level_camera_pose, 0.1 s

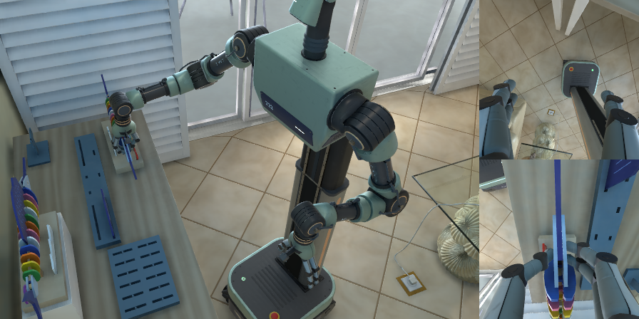R -418 1212 1230, -8 99 6, -90 -5 -43, 12, tips 0 -14 145, 12 15 146, -12 15 146. L 206 1156 682, 0 100 0, -60 0 80, 126, tips 0 75 145, 12 -74 147, -12 -74 147. Base. Camera 1375, 2 72 70, 100 -3 0
R395803558492599506410495457012t500500500i500500500m500500500 L552789420500600500440500580126t500500500i500500500m500500500 B500500500

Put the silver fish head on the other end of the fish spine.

R395803557492599506410495457016t500498500i500503500m500502500
